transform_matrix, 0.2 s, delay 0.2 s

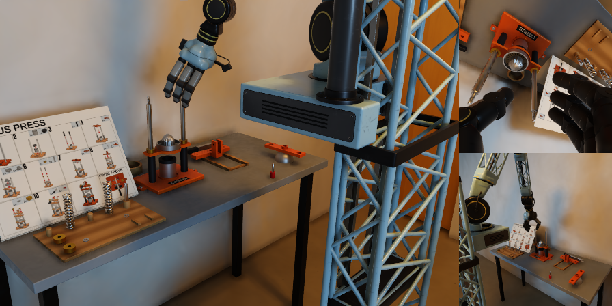R 561 81 320, 36 23 -91, -50 87 2, 53, tips 0 -44 176, 30 32 178, 0 32 178, -30 33 178. Base. Camera -520 963 629, 66 -67 -34, -71 -71 1
matrix: -0.790 -0.499 0.356 0.561 -0.445 0.867 0.226 0.081 -0.422 0.020 -0.907 0.320; gripper: 0.053; thumb: 0.000 -0.044 0.176; index: 0.030 0.032 0.178; middle: 0.000 0.032 0.178; ring: -0.030 0.033 0.178
base: 0.000 0.000 0.000

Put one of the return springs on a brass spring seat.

matrix: -0.848 -0.412 0.334 0.551 -0.374 0.911 0.172 0.112 -0.375 0.020 -0.927 0.320; gripper: 0.045; thumb: 0.000 -0.037 0.176; index: 0.030 0.029 0.178; middle: 0.000 0.030 0.178; ring: -0.030 0.029 0.178
